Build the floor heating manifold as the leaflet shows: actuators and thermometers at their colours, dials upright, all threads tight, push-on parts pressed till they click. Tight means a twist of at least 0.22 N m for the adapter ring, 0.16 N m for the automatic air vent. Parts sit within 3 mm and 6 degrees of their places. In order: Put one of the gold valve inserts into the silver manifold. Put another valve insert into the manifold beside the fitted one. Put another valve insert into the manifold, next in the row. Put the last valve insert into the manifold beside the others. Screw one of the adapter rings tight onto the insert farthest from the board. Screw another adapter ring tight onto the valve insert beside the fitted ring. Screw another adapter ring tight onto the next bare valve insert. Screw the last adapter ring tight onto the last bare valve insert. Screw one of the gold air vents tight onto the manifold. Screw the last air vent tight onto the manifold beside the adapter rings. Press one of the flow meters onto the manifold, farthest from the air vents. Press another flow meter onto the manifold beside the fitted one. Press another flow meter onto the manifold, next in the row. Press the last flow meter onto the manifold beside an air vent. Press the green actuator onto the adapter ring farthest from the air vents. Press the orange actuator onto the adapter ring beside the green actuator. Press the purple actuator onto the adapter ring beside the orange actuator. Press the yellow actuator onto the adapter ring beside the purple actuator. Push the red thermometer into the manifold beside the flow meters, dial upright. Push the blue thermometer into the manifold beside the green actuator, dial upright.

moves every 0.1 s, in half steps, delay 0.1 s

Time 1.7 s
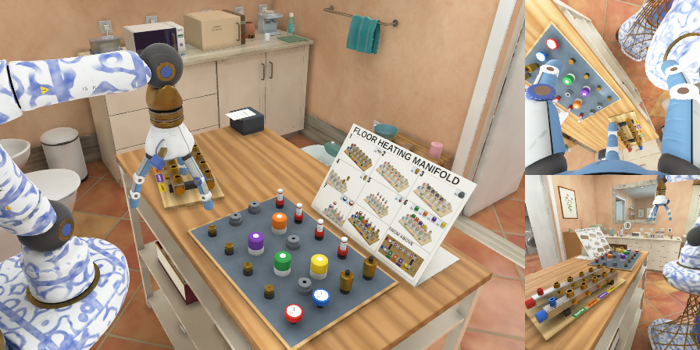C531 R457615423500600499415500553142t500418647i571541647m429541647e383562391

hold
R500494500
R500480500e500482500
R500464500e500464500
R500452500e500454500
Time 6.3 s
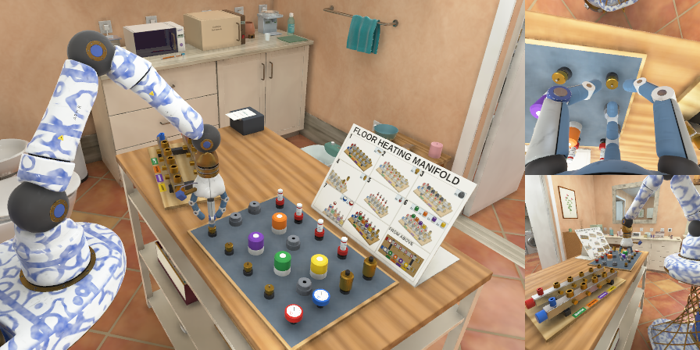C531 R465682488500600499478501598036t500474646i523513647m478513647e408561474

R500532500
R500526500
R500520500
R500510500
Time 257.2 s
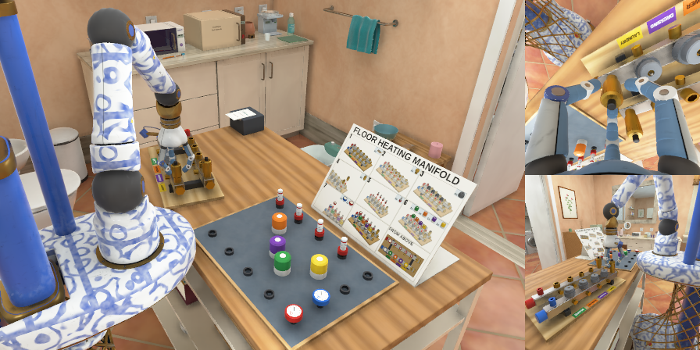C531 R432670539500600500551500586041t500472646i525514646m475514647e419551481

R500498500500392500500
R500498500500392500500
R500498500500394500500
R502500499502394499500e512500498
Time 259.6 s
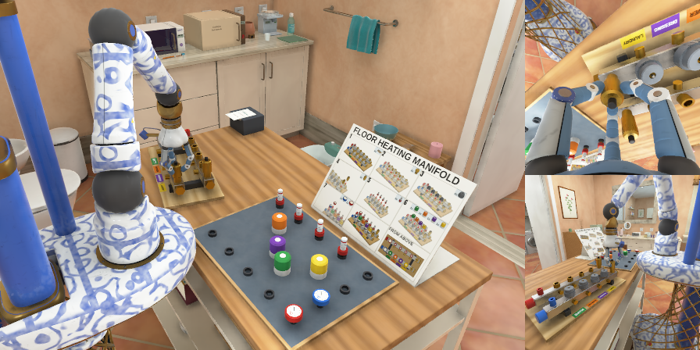C531 R432670539500600500559500580026t500478646i518511646m482510646e419551481

R498502501500604500500
R498502501500606500500e474504503
R498502501500606500500
R498502501498606501500
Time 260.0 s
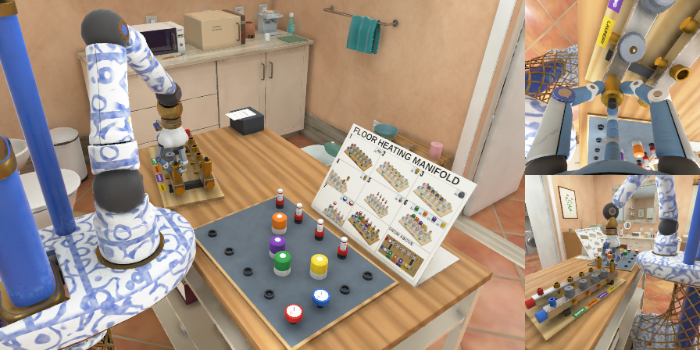C531 R432670539500600500599500516026t500479646i518511646m482511646e414552482

R498502501498606501500
R499502503498606501500
R498502501500604500500
R500504500499604498500e466510506
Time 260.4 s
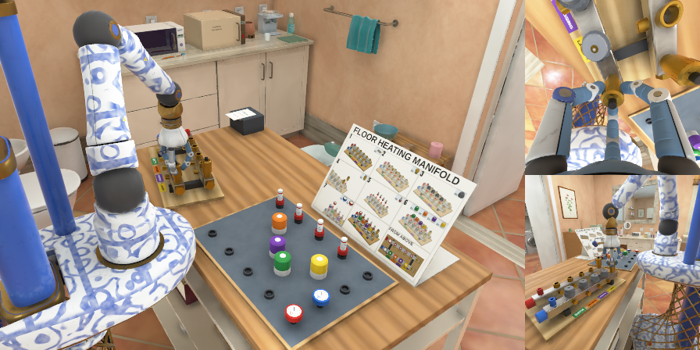C531 R432670539500600500581500441026t500479646i518511646m482511646e409553483

R500504500497606499500
R498504501498606501500
R500504500498606501500
R500504500498606501500
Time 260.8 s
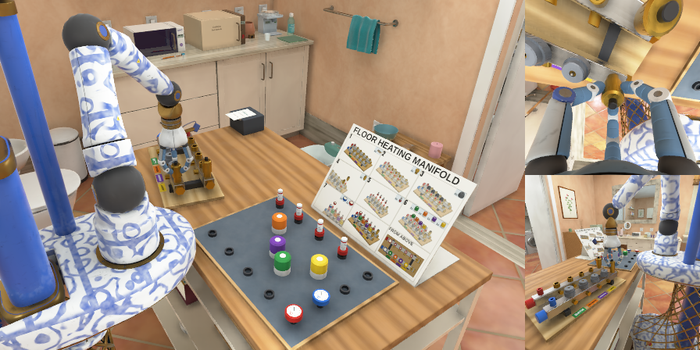C531 R432670539500600500516500401026t500479646i518511646m482511646e403555484

R500504500498582501500
R500504500500540500500
hold
hold
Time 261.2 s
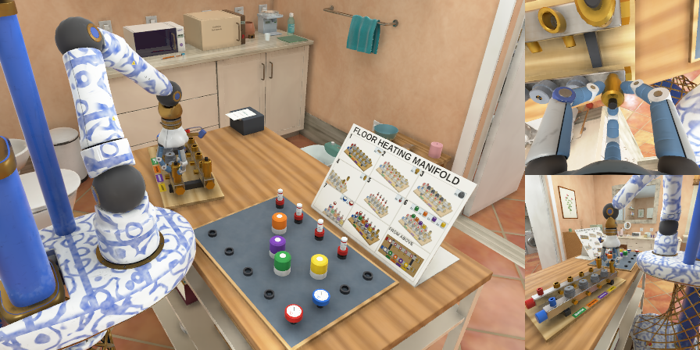C531 R432670539500600500470500405026t500479646i518511646m482511646e398557485

Rt500510496i488492494m512491494
Rt500503499i496497499m504497499
R500502500t500499500i501500500m499500500
Rt500499500i501501500m499501500
Rt500498500i501501500m498501500
Rt500498500i501501500m498501500
Rt500494500i504502500m495502500
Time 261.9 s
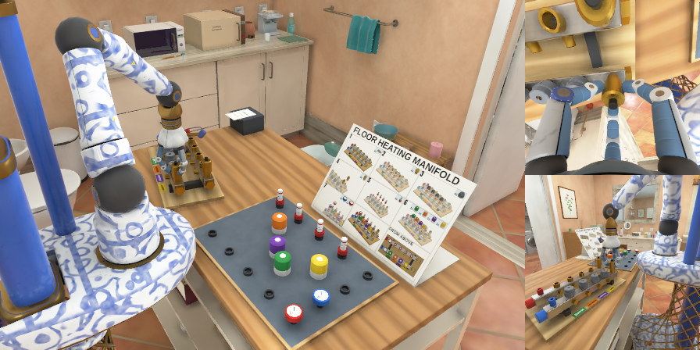C531 R432670539500600500470500405031t500477647i520513647m480512647e398557485

Ri505502500
R500500500
Ri502501500m498501500
hold
hold
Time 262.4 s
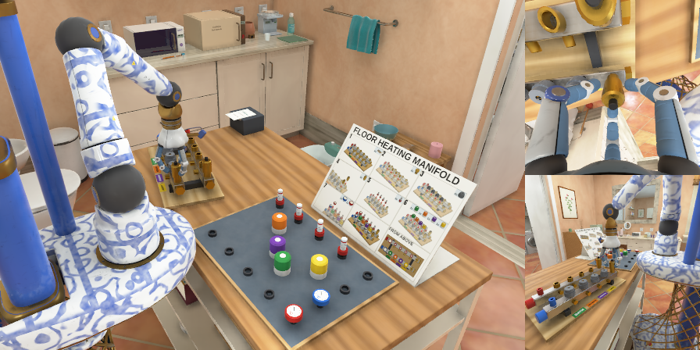C531 R432670539500600500470500405041t500471647i525515647m476514647e398557485

R500498500500494500500
R500498500500458500500
R500500500500418500500
R500500500502398499500
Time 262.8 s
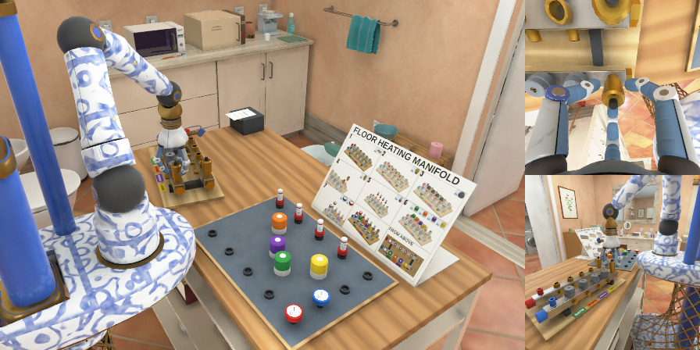C531 R432670539500600500490500400042t500471647i525515647m475515647e399556485

R500498500502394499500
R499498498502396499500
R500498500502396499500e524494495
R500498500501396502500
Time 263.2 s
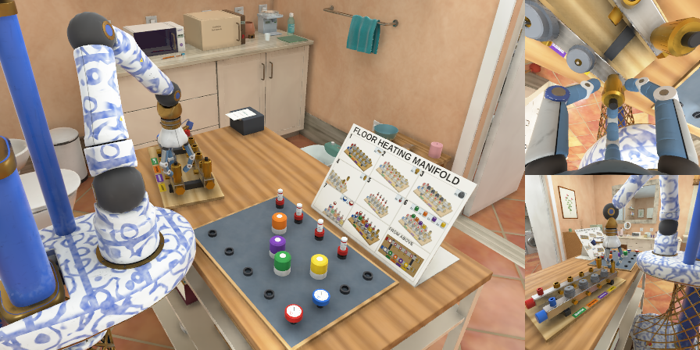C531 R432670539500600500563500422042t500471647i525515647m475515647e406554483

R500498500501396502500
R502500499502396499500
R502500499502396499500
R500498500500396500500
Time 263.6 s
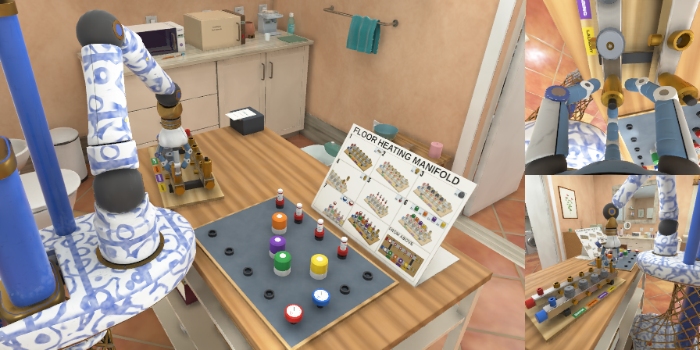C531 R432670539500600500599500489042t500471647i525515647m475515647e411552482

R500498500500394500500
R500500500500394500500
R500500500501396502500
R500498500501396502500
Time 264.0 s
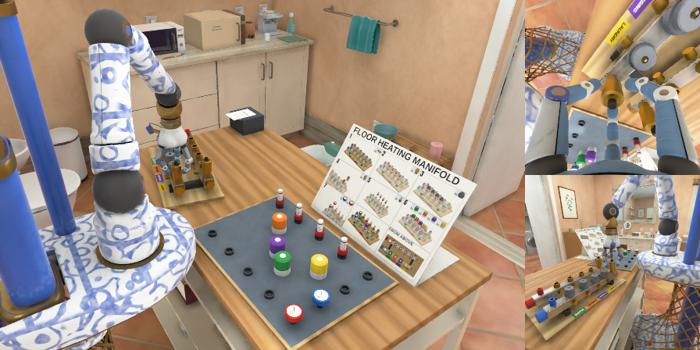C531 R432670539500600500578500562042t500471647i525515647m475515647e416552482

R500498500502396499500
R500500500502396499500e512498498
R500500500500396500500
R502500499500396500500
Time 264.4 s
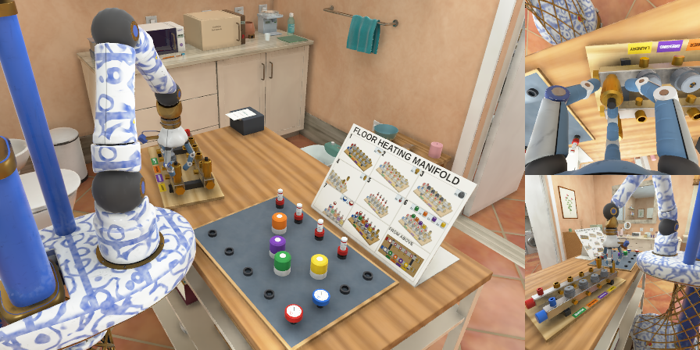C531 R432670539500600500513500599042t500471647i525515647m475515647e420551481

R502500499500396500500
R500498500500396500500
R500498500502394499500t500503500i498498500m502498500
R500500500502396499500t500505500i496497500m504497500
